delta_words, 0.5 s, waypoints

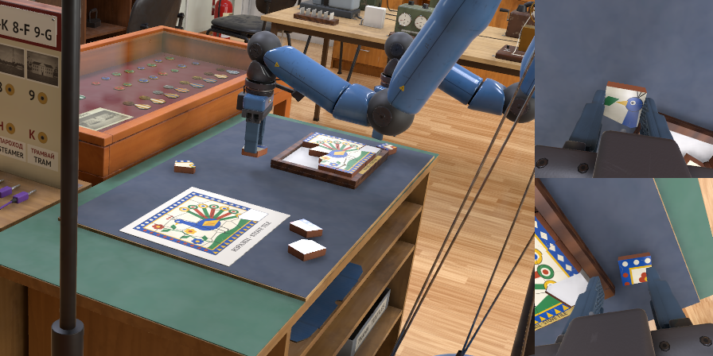R 367 623 1946, -1 100 0, 69 1 73, 51. L 31 610 1727, -1 100 0, 23 0 97, 43. Base. Camera 687, 4 37 93, 99 -10 0

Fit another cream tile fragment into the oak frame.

R right 12 down 32 away 6 cw 2 tipright 1 L right 125 down 5 away 70 cw 4 tipright 1 close 10 B500500500
